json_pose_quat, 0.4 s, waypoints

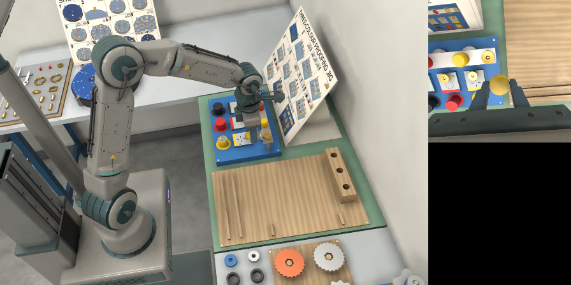R 469 224 129, 0 0 -100, 0 -100 0, 37. Base. Camera 400 -576 1037, -4 66 -75, 99 -10 -14
{"arm": {"position": [0.469, 0.224, 0.129], "rotation": [0.000, 1.000, 0.000, 0.002], "gripper": 0.037}, "base": [0.000, 0.000, 0.000]}

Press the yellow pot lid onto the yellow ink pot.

{"arm": {"position": [0.393, 0.281, 0.096], "rotation": [0.000, 1.000, -0.001, 0.001], "gripper": 0.027}}
